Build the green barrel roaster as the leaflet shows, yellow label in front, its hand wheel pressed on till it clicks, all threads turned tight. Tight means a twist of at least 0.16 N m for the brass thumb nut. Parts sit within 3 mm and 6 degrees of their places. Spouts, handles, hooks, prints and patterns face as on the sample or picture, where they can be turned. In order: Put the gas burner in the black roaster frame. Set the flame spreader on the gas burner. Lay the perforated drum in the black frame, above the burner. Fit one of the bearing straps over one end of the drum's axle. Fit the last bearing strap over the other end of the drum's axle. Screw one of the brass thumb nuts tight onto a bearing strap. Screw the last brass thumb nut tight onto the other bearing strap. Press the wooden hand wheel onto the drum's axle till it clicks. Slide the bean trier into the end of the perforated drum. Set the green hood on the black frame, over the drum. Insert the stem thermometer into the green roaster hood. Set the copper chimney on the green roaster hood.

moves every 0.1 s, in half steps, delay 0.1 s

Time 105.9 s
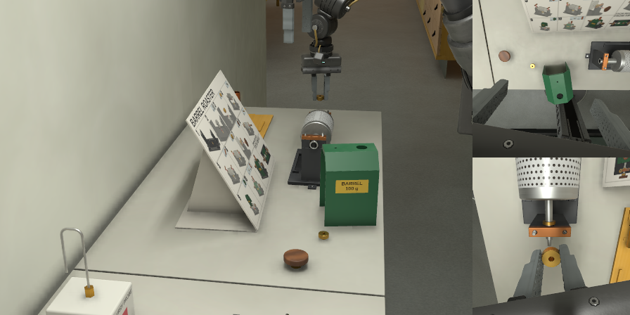C522 R562651717500600500401500488022e611553744 L535582612500600500540500592110e581515566

R519518480500442500500
R511526486498466499500
R505520494498484499500
R501508498500494500500
hold
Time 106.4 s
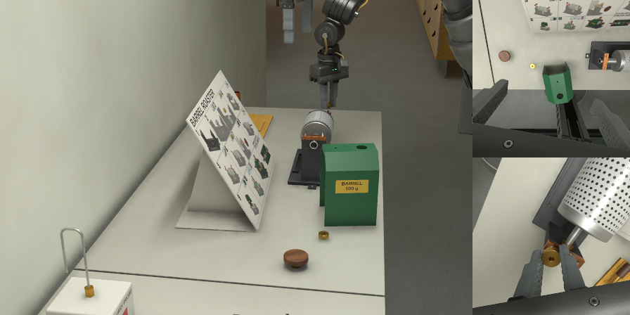C522 R566656712501600500417500444022e610552742 L535582612500600500540500592110e580515566

hold
hold
hold
R500504500
R500506500
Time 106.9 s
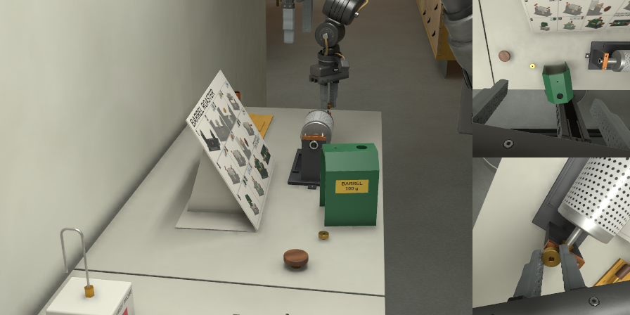C522 R566656712500600500417500444022e610552742 L535582612500600500540500592110e580515566

R502508501
R502506501
R500506500
R500504500
hold
